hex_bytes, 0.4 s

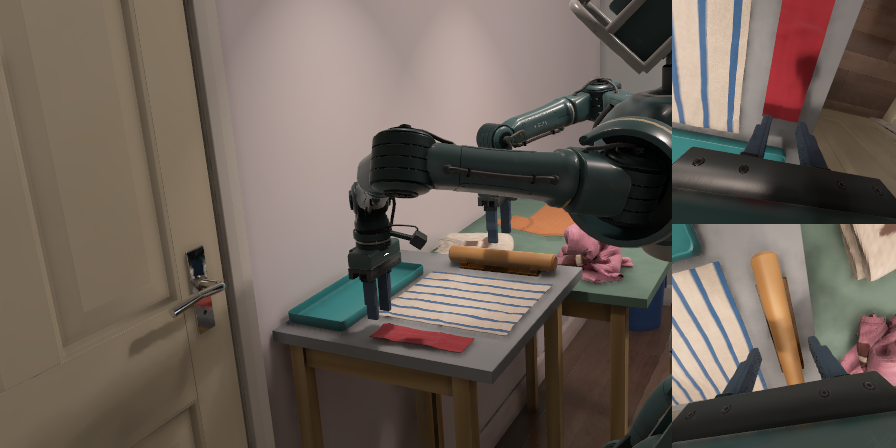R 312 487 1560, 1 100 0, 55 0 84, 66. L 29 519 1267, 0 100 -1, -55 -1 -84, 34. Base. Camera 570, -3 27 96, 100 10 0

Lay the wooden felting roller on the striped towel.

7F57EE9248008008006738087EB918800800800AFC800800800
